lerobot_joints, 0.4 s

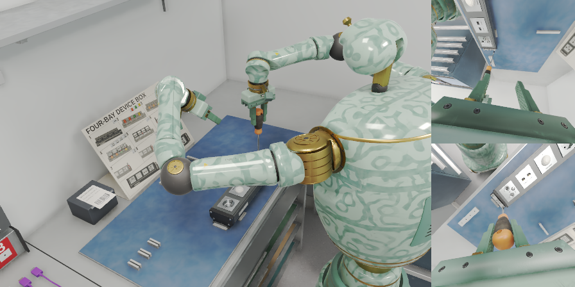R joints 117 -4 -100 74 -103 102 -135, 483 77 220, 1 0 -100, 3 100 0, 33. L joints 87 63 -58 97 147 -97 -16, 512 255 285, 12 -67 -73, 98 17 0, 55. Torso joints 281. Base. Camera -416 778 904, 72 -41 -56, -54 -84 -8
{"right_j1.pos": 116.9, "right_j2.pos": -3.7, "right_j3.pos": -100.1, "right_j4.pos": 73.5, "right_j5.pos": -102.5, "right_j6.pos": 101.7, "right_j7.pos": -134.8, "right_grip.pos": 30, "left_j1.pos": 86.7, "left_j2.pos": 63.4, "left_j3.pos": -58.1, "left_j4.pos": 97.2, "left_j5.pos": 147.0, "left_j6.pos": -96.9, "left_j7.pos": -15.7, "left_grip.pos": 50, "t1.pos": 281.3, "forward.pos": 0.0, "left.pos": 0.0, "turn_left.pos": 0.0}

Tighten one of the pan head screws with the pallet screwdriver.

{"right_j1.pos": 115.9, "right_j2.pos": -3.9, "right_j3.pos": -100.0, "right_j4.pos": 73.4, "right_j5.pos": -103.4, "right_j6.pos": 101.7, "right_j7.pos": -118.1, "right_grip.pos": 0, "left_j1.pos": 86.7, "left_j2.pos": 63.4, "left_j3.pos": -58.1, "left_j4.pos": 97.2, "left_j5.pos": 147.0, "left_j6.pos": -96.9, "left_j7.pos": -15.7, "left_grip.pos": 50, "t1.pos": 281.3, "forward.pos": -0.1, "left.pos": 0.1, "turn_left.pos": 0.0}
